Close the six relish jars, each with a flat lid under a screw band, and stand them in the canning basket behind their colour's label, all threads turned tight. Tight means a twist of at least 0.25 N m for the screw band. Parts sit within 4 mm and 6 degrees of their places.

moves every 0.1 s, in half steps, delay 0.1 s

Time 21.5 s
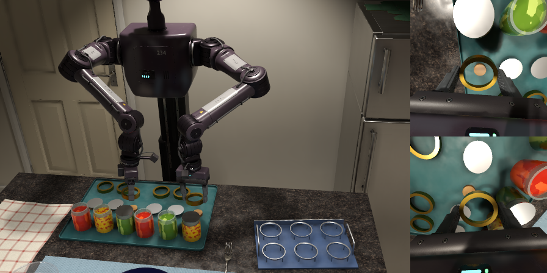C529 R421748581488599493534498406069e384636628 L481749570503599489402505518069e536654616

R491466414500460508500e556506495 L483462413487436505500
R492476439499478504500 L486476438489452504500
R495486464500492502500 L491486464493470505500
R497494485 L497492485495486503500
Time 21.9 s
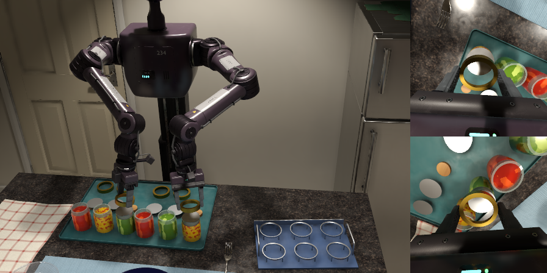C529 R420743567485599491551500414069e393637628 L478743555504599483402500481069e529654613

hold
L499498504
hold
hold
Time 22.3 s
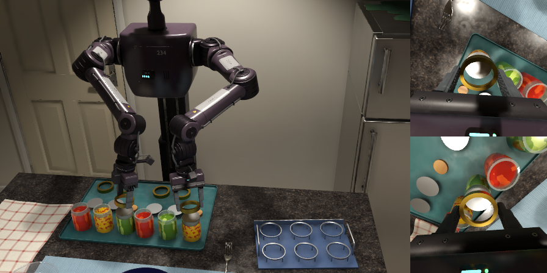C529 R420743566485598491551500414069e393637628 L478743554503598482402500479069e529654613

hold
hold
R497498505
R497498505
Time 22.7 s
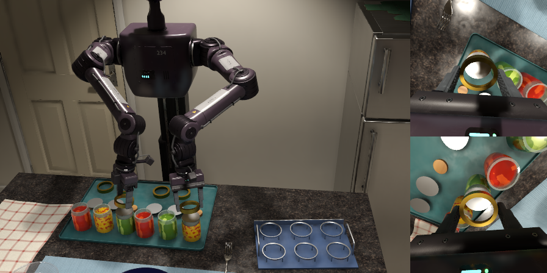C529 R420743566485598491551500414069e393637628 L478743554504598483402500479069e529654613

hold
hold
R497516504 L499514504
R499530504 L499528504
R499532504e507538495 L500532502
